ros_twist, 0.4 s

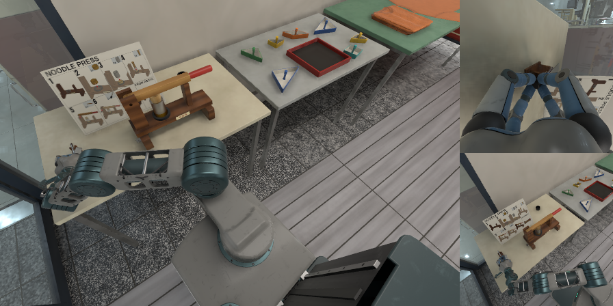R 779 300 39, 86 -11 -50, 26 -74 62, 13, tips 0 -15 157, 16 0 157, 0 17 157, -16 0 157. Base. Camera -7 117 791, 41 -36 -83, -66 -75 0

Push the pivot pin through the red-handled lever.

twist: {linear: {x: -0.004, y: -0.008, z: 0.020}, angular: {x: 0.00, y: 0.00, z: 0.00}}
gripper: {position: 0.000}
thumb: {thumb_x: 0.000, thumb_y: 0.009, thumb_z: -0.008}
index: {index_x: -0.016, index_y: 0.000, index_z: -0.016}
middle: {middle_x: 0.000, middle_y: -0.014, middle_z: -0.014}
ring: {ring_x: 0.016, ring_y: 0.000, ring_z: -0.016}
cmd_vel: {linear: {x: 0.000, y: 0.000}, angular: {z: 0.000}}
